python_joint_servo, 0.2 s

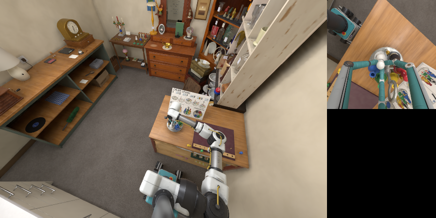R joints 73 8 -85 92 73 -92 72, 536 117 940, 0 1 -100, 98 19 0, 15, tips 0 -18 197, 11 8 198, -8 6 198. Torso joints 444. Base. Camera 45 22 1956, 51 20 -84, 37 -93 0
arm.servo_j([1.278, 0.141, -1.483, 1.603, 1.273, -1.614, 1.249])
arm.gripper.move(0.015)
arm.move_thumb(0.000, -0.018, 0.197)
arm.move_index(0.011, 0.008, 0.198)
arm.move_middle(-0.008, 0.006, 0.198)
torso.move(0.444)
base.move(0.000, 0.000, 0.000)

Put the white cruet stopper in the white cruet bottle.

arm.servo_j([1.254, 0.136, -1.502, 1.582, 1.251, -1.590, 1.238])
arm.gripper.move(0.034)
arm.move_thumb(0.000, 0.008, 0.188)
arm.move_index(-0.027, -0.015, 0.177)
arm.move_middle(0.028, -0.013, 0.178)
